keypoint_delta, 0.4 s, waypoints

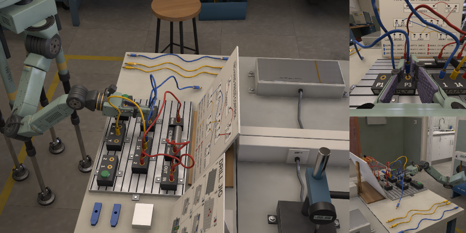R -123 1098 1216, 98 19 -9, -9 0 -100, 12. Base. Camera 1199, -1 68 73, 100 2 0

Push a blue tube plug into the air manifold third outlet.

R501526500499497489501497512 B500500500
